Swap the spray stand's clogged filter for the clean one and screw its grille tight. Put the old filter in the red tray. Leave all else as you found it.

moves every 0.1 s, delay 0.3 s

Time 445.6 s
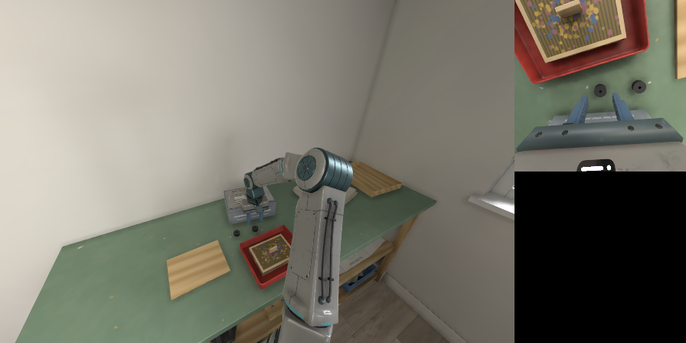C530 R499656403500600500404500473041e536550338

R501519500
R500513500
R500507500
hold
hold
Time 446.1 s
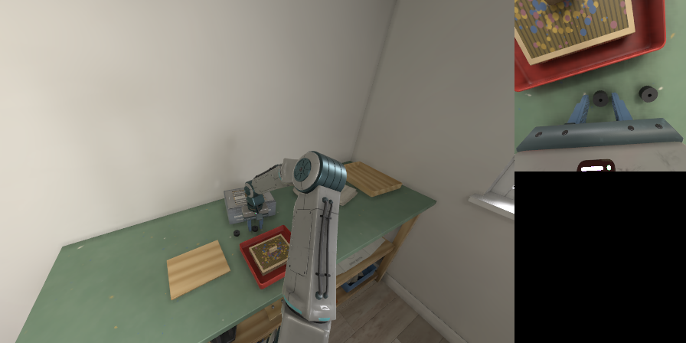C530 R499665403500600499404500473041e536554342

R500500500500500500476
hold
hold
hold
hold
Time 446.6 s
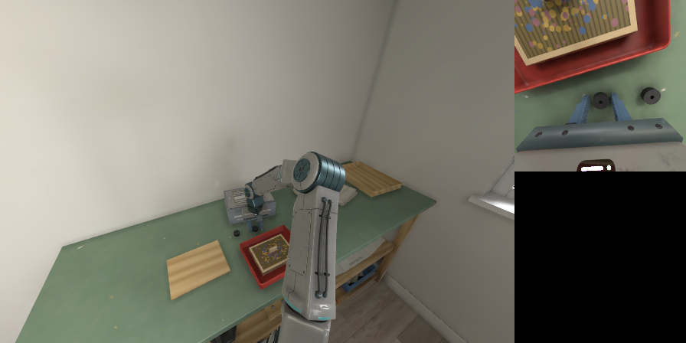C530 R499665403500600500404500473026e535554343

hold
R500488500
R500476500500498500500e504491489
R500463500501487500500e508488485
R501457500500473500500
R501449501500458500500
R501445502500448500500
R502448507500442500500e517500492
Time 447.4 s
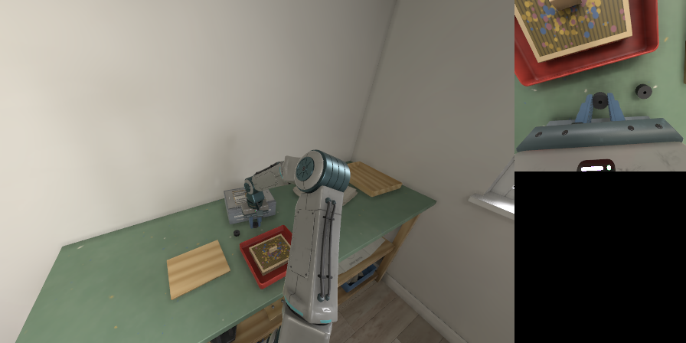C530 R499655403500600500407500462026e538550337

R505455514499440500500e518509502
R508466524499440500500e517519514
R511476532500440500500e514525522
R513487540500440500500e510533529
R515495546500440500500e504538534
